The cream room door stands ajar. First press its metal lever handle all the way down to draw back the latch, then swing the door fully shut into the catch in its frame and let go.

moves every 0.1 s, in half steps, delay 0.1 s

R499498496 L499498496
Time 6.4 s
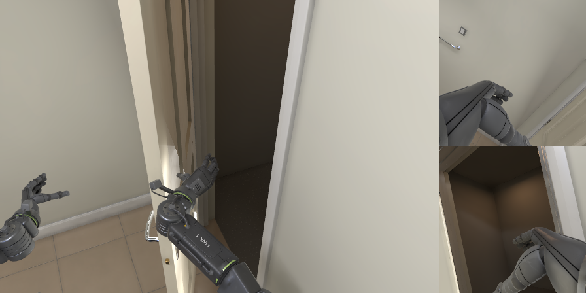C546 R490725450485543589586461533080t513490603i518589604m503590605r489590602l476588586e524729347 L396729437561524576579496438081t513510603i518411604m503411605r489410602l476412586e322741363

R499494496 L499496496
R499488496e501490502 L499488496e500490500
R499476496e501476502 L499476496e500478500
R499462496e501462502 L499462496e500464500
R499450496e500452500 L499452496e500454500
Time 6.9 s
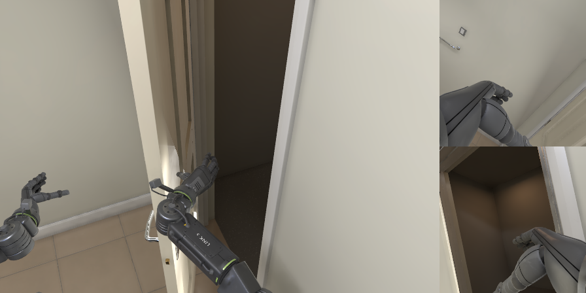C546 R490723450485543589586461533080t513490603i518589604m503590605r489590602l476588586e524726347 L396727438561524576579496438081t513510603i518411604m503411605r489410602l476412586e322738363

R499438496e498446501 L499440496e502446499
R499434496e496442501 L499434496e502444499
R499436496e498444501 L499436496e503444501
R499442496e499446503 L499442496e500446500
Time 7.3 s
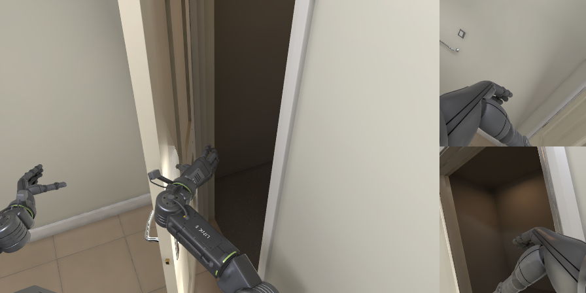C546 R490713450485543589586462533080t513490603i518589604m503590605r489590602l476588586e524717347 L396717437561524576579496438081t513510603i518411604m503411605r489410602l476412586e322729363

R499444496e501446502 L499446496e500448500
R499444496e501446502 L499444496e500446500
R499446496e501444502 L497446497e498448501
R499444496e501444502 L499444496e500446500
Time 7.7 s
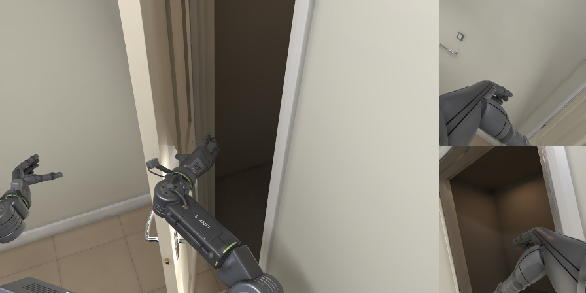C546 R490705450485543589586461533080t513490603i518589604m503590605r489590602l476588586e524710347 L396709438561524576579496438081t513510603i518411604m503411605r489410602l476412586e323722363

R499442496e499444503 L499444496e500446500
R499444496e499444503 L499444496e500446500
R499444496e498444501 L499444496e500446500
R499446496e501446502 L499446496e500448500
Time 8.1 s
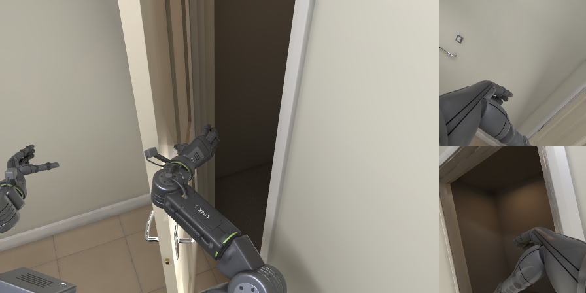C546 R490696450485543589586461533080t513490603i518589604m503590605r489590602l476588586e524701347 L396700438561524576579496438081t513510603i518411604m503411605r489410602l476412586e323713363

R498444494e501446502 L499446496e500448500
R498444494e501446502 L499446496e500448500
R499446496e501444502 L499446496e500448500
R499444496e499444503 L499444496e500446500
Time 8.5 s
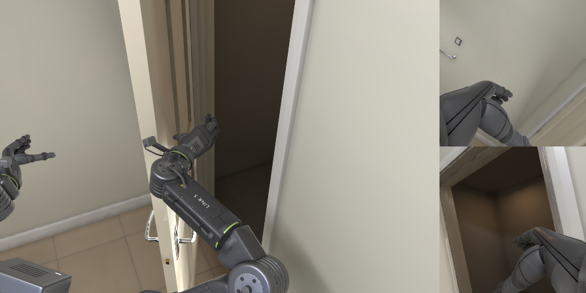C546 R490686450485543589586461533080t513490603i518589604m503590605r489590602l476588586e524690347 L396690438561524576579496438081t513510603i518411604m503411605r489410602l476412586e323702363

R499442496e499444503 L499442496e500446500
R497442497e499444503 L497444497e500446500
R497446497e499446503 L498446494e500448500
R499450496e501448502 L498450494e498450501
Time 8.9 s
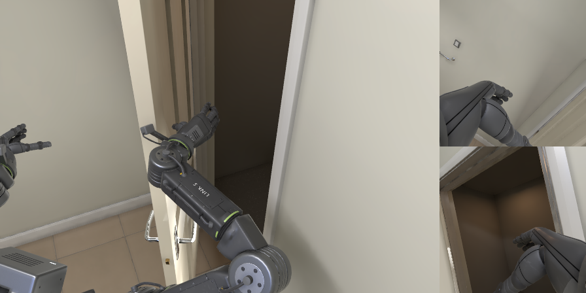C546 R490677450485543589586461533080t513490603i518589604m503590605r489590602l476588586e524681347 L396681438561524576579496438081t513510603i518411604m503411605r489410602l476412586e322693363

R499456496e503450501 L499456496e496452501
R498466494e503460501 L499468496e496462501
Re503474501 L499482496
hold
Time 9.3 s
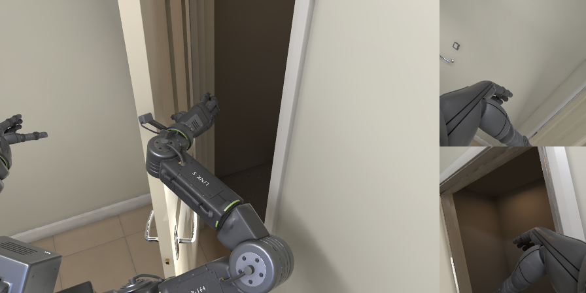C546 R490671450485543589586461533080t513490603i518589604m503590605r489590602l476588586e524674347 L396675438561524576579496438081t513510603i518411604m503411605r489410602l476412586e322687363

R499496496
hold
hold
R490488474503498497500
R481478447504496494500t500501500i500499500r500499500
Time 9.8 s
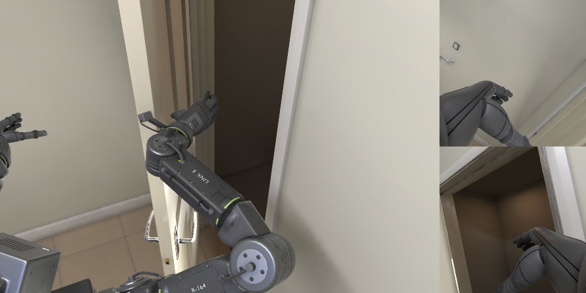C546 R490670450485543589586461533080t513490603i518589604m503590605r489590602l476588586e524674346 L396675438561524576579496438081t513510603i518411604m503411605r489410602l476412586e322686363

R467466414509494490500m500499500
R457458388510490488500m500499500l500499501
R448456374513486484500e499524415
R444456369513480484500t500501501i500499501m500498500r500499500e507540421
